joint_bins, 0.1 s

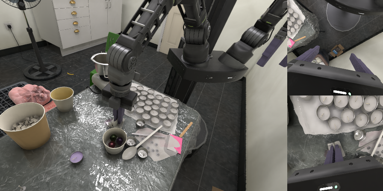R joints 44 30 -12 85 -8 49 -14, 370 -624 16, 0 0 -100, 57 82 0, 4. L joints -63 23 -23 93 -6 79 44, 387 -60 287, 0 0 -100, 0 100 0, 110. Torso joints 535. Camera 731 -681 460, -71 28 -64, 24 96 15

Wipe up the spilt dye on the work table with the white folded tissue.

132 128 128 126 129 129 124 0 128 128 128 128 128 128 128 255 128
